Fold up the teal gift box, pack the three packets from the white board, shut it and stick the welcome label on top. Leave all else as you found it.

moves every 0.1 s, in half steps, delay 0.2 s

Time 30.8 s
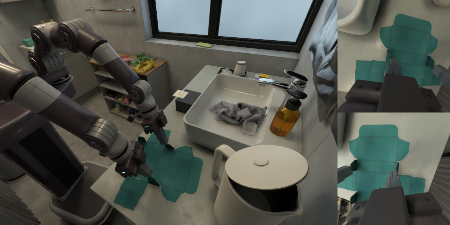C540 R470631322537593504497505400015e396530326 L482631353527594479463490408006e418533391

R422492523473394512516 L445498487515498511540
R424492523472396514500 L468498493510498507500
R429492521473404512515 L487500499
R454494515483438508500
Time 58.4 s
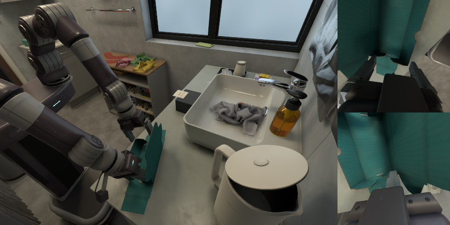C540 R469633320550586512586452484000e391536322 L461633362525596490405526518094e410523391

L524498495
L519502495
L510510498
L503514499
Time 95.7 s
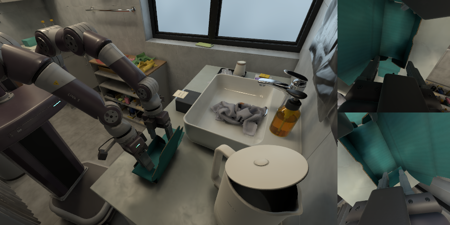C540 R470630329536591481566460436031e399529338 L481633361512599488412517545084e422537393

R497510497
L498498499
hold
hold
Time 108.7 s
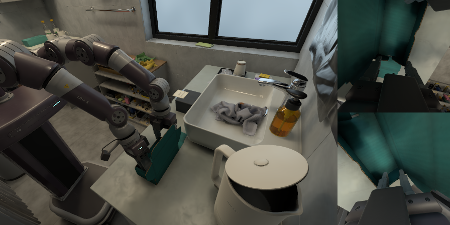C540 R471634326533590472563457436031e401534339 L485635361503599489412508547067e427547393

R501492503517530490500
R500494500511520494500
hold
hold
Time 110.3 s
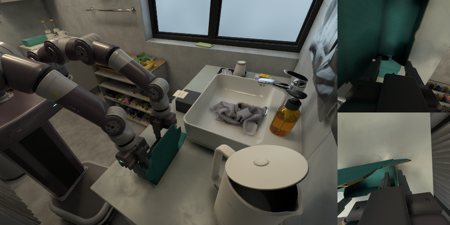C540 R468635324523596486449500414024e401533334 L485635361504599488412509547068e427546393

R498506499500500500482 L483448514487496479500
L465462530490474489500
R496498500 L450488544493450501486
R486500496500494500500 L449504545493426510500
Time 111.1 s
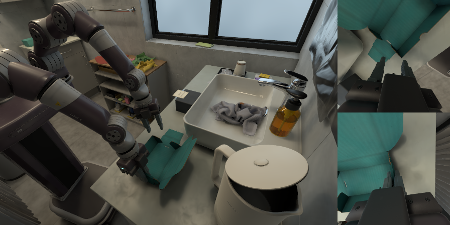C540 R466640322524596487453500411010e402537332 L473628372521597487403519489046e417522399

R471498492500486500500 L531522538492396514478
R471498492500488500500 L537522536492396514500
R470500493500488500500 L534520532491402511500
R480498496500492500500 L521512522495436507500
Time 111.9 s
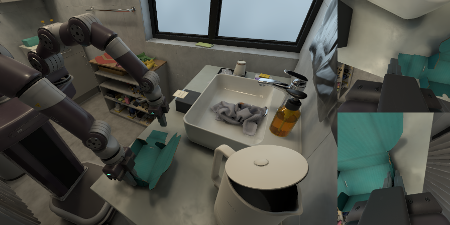C540 R458639320526596491467500406010e398529329 L482635384514599499468504405000e424532401

L489492491503534493500
L482484481506566485510
L477480477508582482506
L477482477508584482509
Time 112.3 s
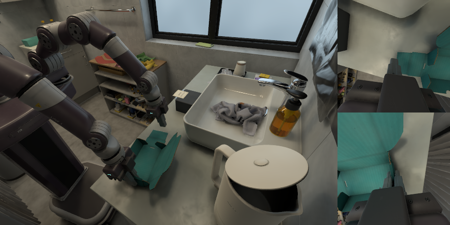C540 R458639320526596491467500406010e398529329 L480634382519598497447508415010e422529401

L477484477508584482500
L477484477510584482521
L480484476510586482500
R497500501500500500510 L483486473508584482516
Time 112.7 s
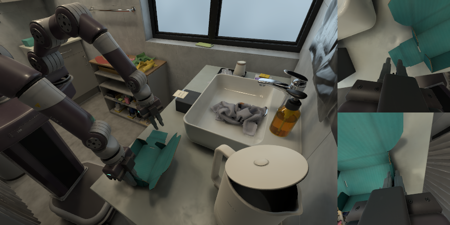C540 R458639320526596491467500406010e398529329 L476631377527596490413519454033e419524400

L490490469508584482500
L495496467510584482516
R498498499 L499498462509580484500
L499500458506568485520
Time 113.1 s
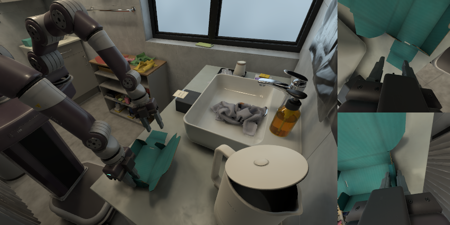C540 R457640320526596491467500406020e399529329 L474629371529593479406532512064e415521401

L496514455504542491500
L493528457502516496506
L495524472
L498508490498500499500
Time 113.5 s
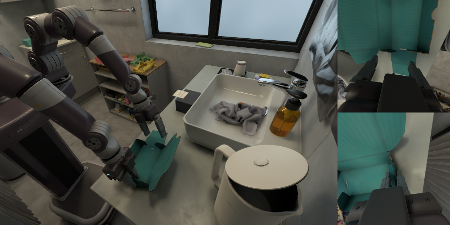C540 R458640320526596491467500406020e399529329 L474631363526592472421537548093e415526399

hold
hold
hold
hold
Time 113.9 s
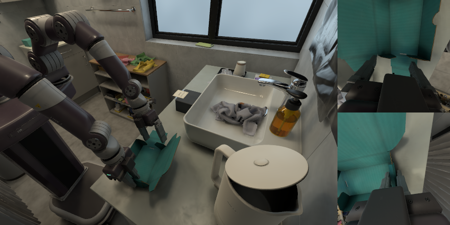C540 R457640320526596491467500406020e399529329 L473634360526592471421538548093e416528397

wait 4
L487486499512500516500
L478476499524498535491
L478476499529488539500
L482484496528476536477
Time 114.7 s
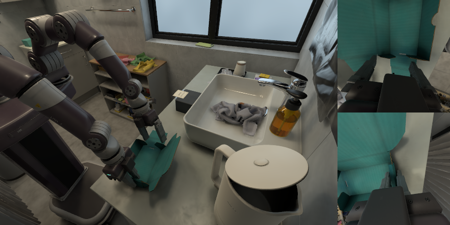C540 R457639320526596491467500406020e399529329 L472632360519595475419529550093e417527395

L484494491521470527500
L490506489512470516489
L492514492506480507500
L497516497
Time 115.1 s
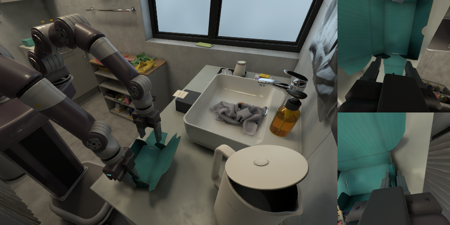C540 R458640320526596491467500406020e399529329 L469629359500600492409504541068e419531391

L497512501
L497508501
L497506501
L497508501499500497485
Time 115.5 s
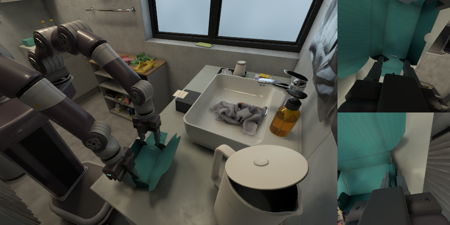C540 R458640320526596491467500406020e398529329 L468633358498600495405500532057e420535389

L497512501
L497514501498500495478
L499516502499500493500
L497514501497500492489
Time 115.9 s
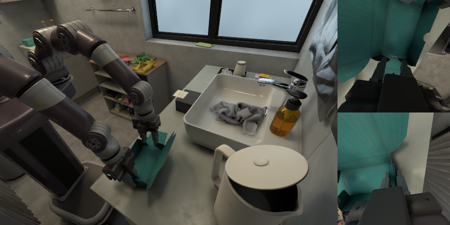C540 R457640320526596491467500406020e399530329 L468634358499600494405501532030e420535389

L497518501497502492500
L497516501496502489492
hold
L497510503499500497500
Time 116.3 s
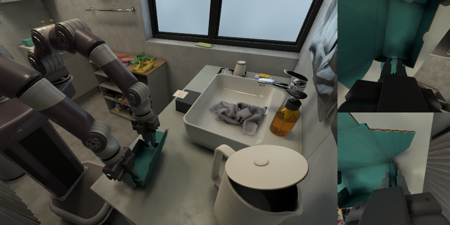C540 R457639320526596491467500406020e399530329 L469635358505600492406507532017e419533389

hold
hold
R499496506510496493500 L497512503
R500494509518492488500 L497514501
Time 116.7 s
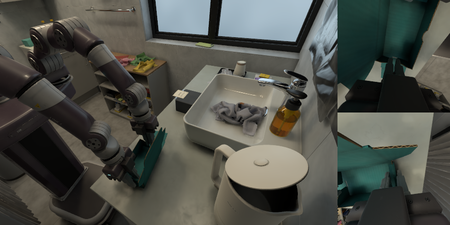C540 R457640320526596491467500406020e399530329 L469635358509599491406511532008e418532389

R500492509522492485512 L497516501502500501503
R501490507521492483500 L497516501502500501503
R502484505521492483500 L497516503501500503503
R502482501519492482512 L497516503501500503497
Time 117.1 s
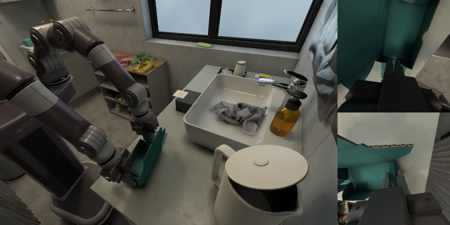C540 R457639321532595501470511405021e397528325 L469636358509599491406512532009e418533389

R499478497515492480500
R493474490508492482512
R492474483505496489500e467494486 Le503508499
R495478481502498496509
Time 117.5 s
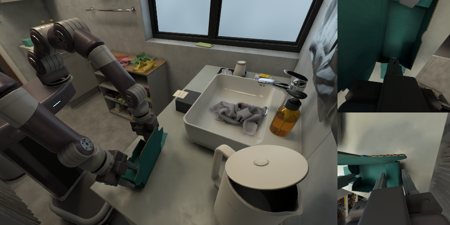C540 R457636321543589515478526406044e392527321 L468636358508599491406511532001e418533389

R511486481
R524494486
R520500494
R507500499
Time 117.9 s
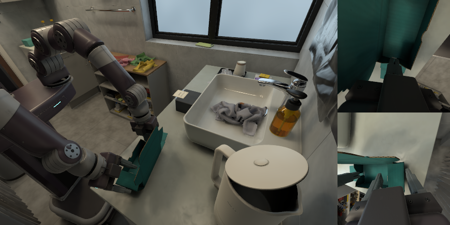C540 R458631317547586518481529406065e389527318 L468636358508599491406511532002e418533389

hold
hold
hold
hold
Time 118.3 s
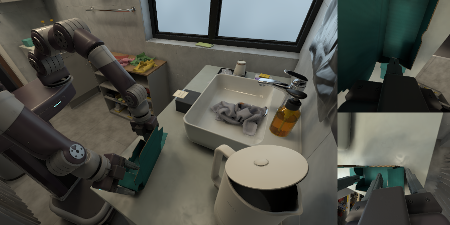C540 R460631316547586517481529406065e390527317 L468636358508599491406511532002e418533389

hold
R501498503
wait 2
R500502500
R499512497
R496520498500502500500
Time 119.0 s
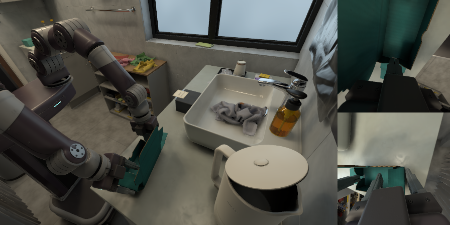C540 R460631316547586517481529406065e390527318 L468636358508599491406511532002e418533389

R500512509 L499512502
R506496520500500500497
R506490520500500500497
R507492514500498500488
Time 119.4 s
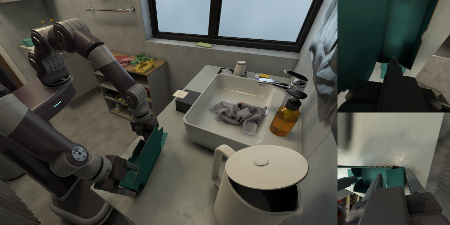C540 R460634317547586517480529406065e391529318 L468636358508599491406511532001e418533389

R505496504496494498500
R502498501491486496490
R498496504480472496490 L497512501500502500500
R499492508467460496486
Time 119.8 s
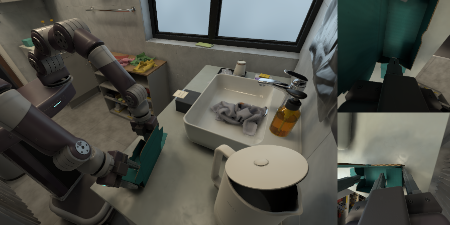C540 R461633319547586516485526405041e391528320 L468636358508599491406511532001e419533389

R497498512454452500500
R495506515448452503500
R495508511459462504500
R498508510476474505500
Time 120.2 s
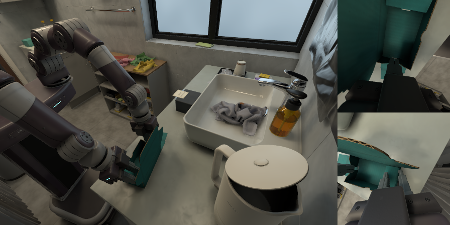C540 R460632320544589505516497401028e392526325 L468636358509599491406511532001e418533389

R497508507485482504500
R497508507487484505500
R495510507487484505500
R497510507485484504500
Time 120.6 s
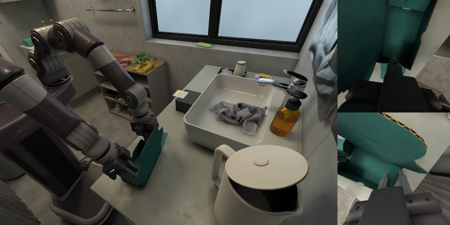C540 R460632321543590498530484406028e394524327 L468636357509599491406511532002e418533389

R497510507484484506500
R497512507479480508503
R494514508467464512500
R491514505459454513500
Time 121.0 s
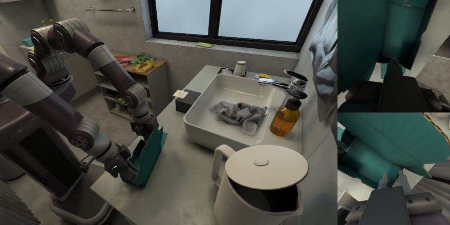C540 R460633321541591492544473414032e395524329 L468636358509599491406511532002e418533389

R491514505462454516500e510510522 Le503510499
R492514503471460516500
R490514498482466512500
R489514495490474509500
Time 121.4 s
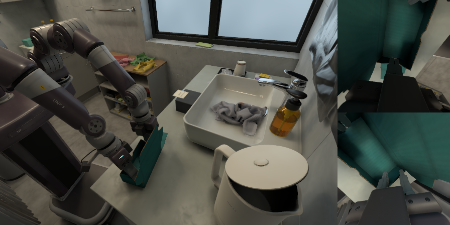C540 R459634322537591480567459438032e395526334 L468636358509599491406511532001e418533389

hold
hold
R491512492
hold
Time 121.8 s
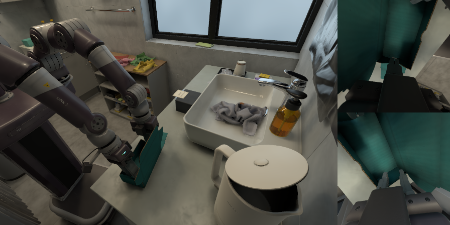C540 R459634323538590480577457452032e396525334 L469636358509599491406511532001e418533389

R491510492
R490502489
R490498489
R491494490
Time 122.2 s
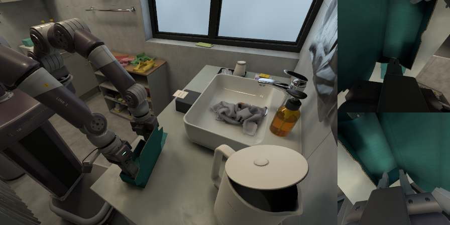C540 R459634323538591480577458452031e396525334 L469636358509599491406511532001e418533389

hold
R494496493
R494502493
R494508493
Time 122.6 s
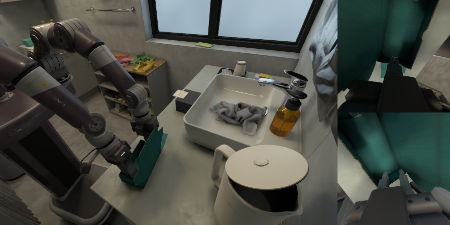C540 R458633322537591481577458452031e395524334 L469636358509599491406511532001e418533389

R496514494
R495518496
R495524496
R497526497 L497512503
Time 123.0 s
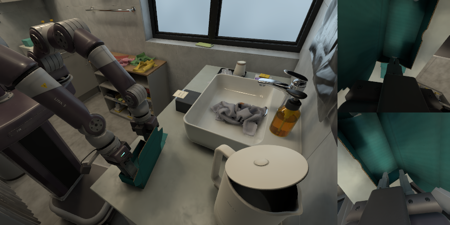C540 R458634322537591480577458452031e396525334 L469636358509599491406512532002e418533389

R497528497
hold
R495528496
hold
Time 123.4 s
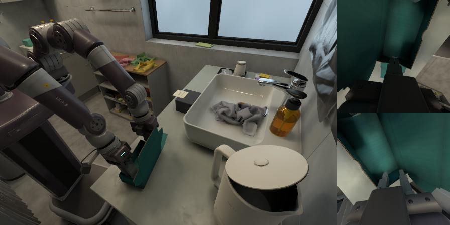C540 R458634322538590479577456453031e396526334 L469636358510599490406512532001e418534389

hold
R496516500507506503500
R496500505513510501500
R496482505516510498500
